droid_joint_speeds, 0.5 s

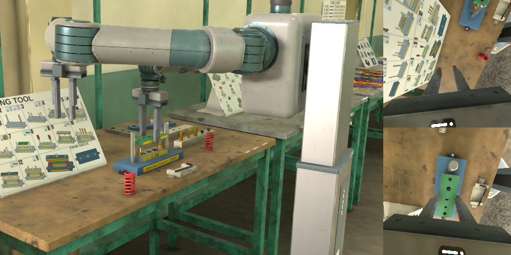R joints 75 17 -86 109 -104 94 10, 506 5 105, 0 0 -100, -99 15 0, 52. L joints 95 51 -92 100 93 -92 -25, 614 324 229, 0 0 -100, -96 -28 0, 37. Torso joints 740. Base. Camera -402 1490 579, 43 -87 -24, -89 -45 3

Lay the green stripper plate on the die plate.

[-0.03, 0.00, -0.02, -0.02, -0.04, -0.02, 0.00, 0.67, 0.00, 0.00, 0.00, 0.00, 0.00, 0.00, 0.00, 0.71, 0.000, 0.000, 0.000, 0.000]
